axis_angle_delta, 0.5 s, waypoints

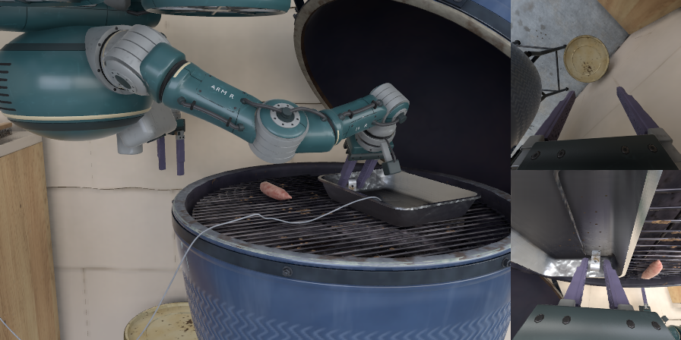R 443 -292 875, 32 55 -77, -87 49 -1, 29. L 362 260 826, 0 0 -100, 0 100 0, 80. Camera -412 -945 1142, 65 72 -22, 74 -67 0

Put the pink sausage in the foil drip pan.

right position: -5.5 5.3 3.7; rotation: -0.20 0.14 0.97 7.8; gripper: 5.2
left position: 0.0 0.0 0.0
